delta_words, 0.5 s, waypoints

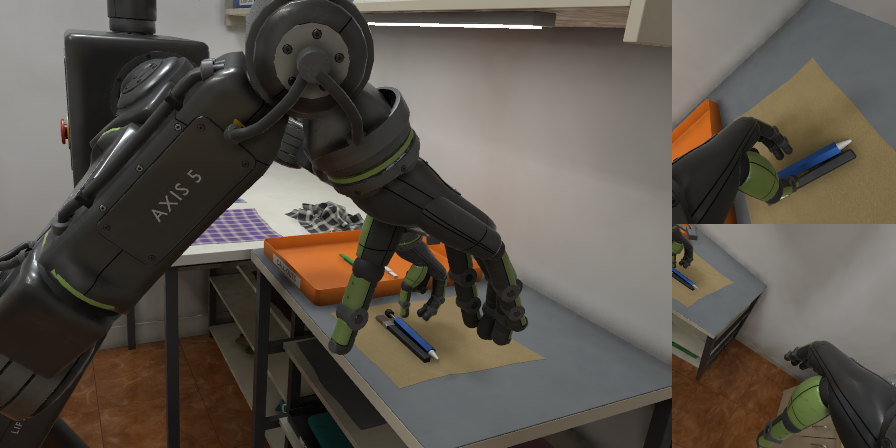R 73 199 384, 0 100 0, 91 0 41, 96, tips 15 -12 123, 21 106 124, 4 106 125, -13 107 122, -28 104 102. L 180 464 959, -18 98 -9, -87 -21 -44, 28, tips 15 -25 125, 24 -68 125, 6 -69 125, -10 -41 66, -21 -39 59. Base. Camera 1318, 2 30 95, 100 -7 0

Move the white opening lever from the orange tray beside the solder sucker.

R right 0 tipaway 0 L left 13 up 20 away 37 tipaway 1 tipright 2 open 1t500501500i500499501m500500500r500500500l500500500 B500500500
